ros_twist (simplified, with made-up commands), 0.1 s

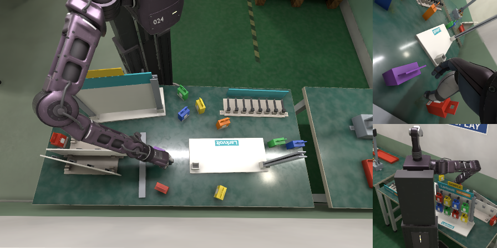R 436 -269 81, 19 -19 -96, 54 84 -5, 41, tips 12 13 105, 20 66 105, 5 66 105, -8 34 56, -18 33 50. Base. Camera 581 -285 920, -25 24 -94, 60 80 4

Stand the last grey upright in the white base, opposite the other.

twist: {linear: {x: -0.085, y: -0.103, z: -0.034}, angular: {x: 0.35, y: 0.60, z: -0.08}}
gripper: {position: 0.040}
thumb: {thumb_x: 0.000, thumb_y: 0.000, thumb_z: 0.000}
index: {index_x: 0.000, index_y: 0.000, index_z: 0.000}
middle: {middle_x: 0.000, middle_y: 0.000, middle_z: 0.000}
ring: {ring_x: 0.000, ring_y: 0.000, ring_z: 0.000}
little: {little_x: 0.000, little_y: 0.000, little_z: 0.000}
cmd_vel: {linear: {x: 0.000, y: 0.000}, angular: {z: 0.00}}
